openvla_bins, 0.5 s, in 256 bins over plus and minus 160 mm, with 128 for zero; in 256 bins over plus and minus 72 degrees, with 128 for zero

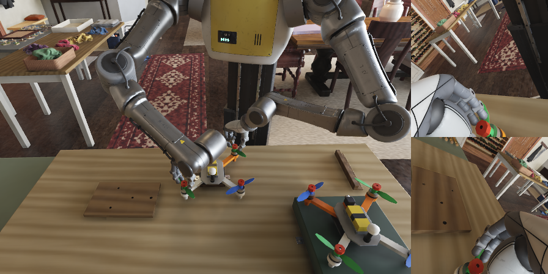R -72 155 852, 3 81 59, -72 -39 57, 31, tips 15 28 134, 26 74 135, 7 74 135, -11 43 71. L 121 34 1005, 2 81 59, 71 40 -58, 31, tips 15 -27 134, 25 -74 135, 6 -75 135, -11 -43 71. Base. Camera 1532, -3 -80 -59

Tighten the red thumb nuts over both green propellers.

128 128 128 128 128 128 47 129 133 128 128 121 128 128 124 128 128 128 128 126 127 130 128 129 128 51 129 124 128 128 132 128 129 132 128 128 128 128 128 128 128
